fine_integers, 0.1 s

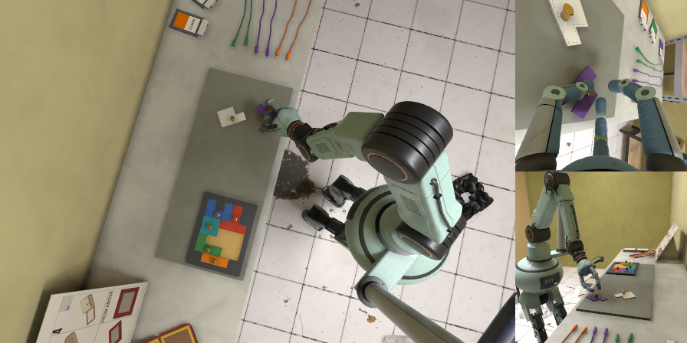R 513 -22 69, 75 -15 -64, 14 -92 38, 25, tips 0 -20 147, 18 11 147, -18 10 146. Camera 342 231 1023, 7 -7 -100, -75 -66 0
51323,-2152,6900,25711,4080,11416,2511,0,-2031,14653,1778,1078,14657,-1799,996,14625

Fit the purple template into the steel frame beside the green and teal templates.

51527,-2479,6605,25645,3773,11323,2514,0,-2080,14655,1768,1089,14656,-1809,991,14620
